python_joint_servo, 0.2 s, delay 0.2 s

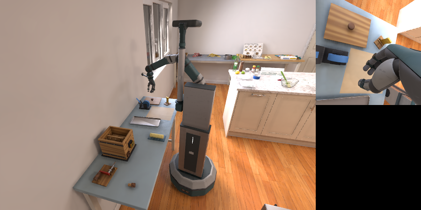R joints -90 33 84 71 108, 29 542 233, -57 7 -82, 76 -32 -56, 22, tips 15 28 124, 21 66 125, 4 65 125. Torso joints 727. Base. Camera -1217 -198 908, 76 40 -51, 44 -90 -4
arm.servo_j([-1.579, 0.574, 1.462, 1.242, 1.887])
arm.gripper.move(0.022)
arm.move_thumb(0.015, 0.028, 0.124)
arm.move_index(0.021, 0.066, 0.125)
arm.move_middle(0.004, 0.065, 0.125)
torso.move(0.727)
base.move(0.000, 0.000, 0.000)

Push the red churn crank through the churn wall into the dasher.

arm.servo_j([-1.582, 0.575, 1.461, 1.242, 1.890])
base.move(-0.086, -0.004, 0.091)
